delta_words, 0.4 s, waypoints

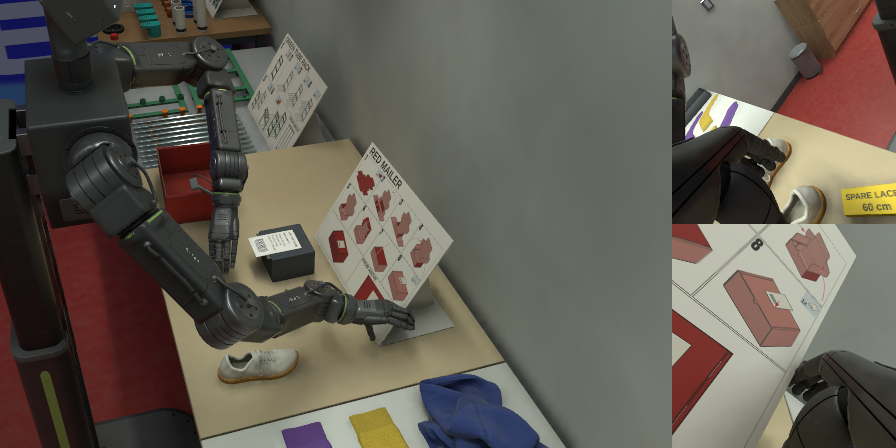R 164 1184 1197, 50 87 5, 86 -50 9, 80, tips 13 -7 104, 17 85 105, 3 86 105, -10 86 102, -23 85 87. L -219 1085 1306, 0 100 0, 4 0 100, 81, tips 13 7 104, 18 -86 105, 3 -86 105, -11 -86 102, -24 -85 87. Base. Camera 1241, 2 60 80, 100 -4 0

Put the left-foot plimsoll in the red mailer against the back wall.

R left 24 up 3 away 21 cw 2t500500500i501500501m500499500r500500500l500500500 L right 0 open 1t500501500i500500500m500500500r500500500l500500500 B500500500
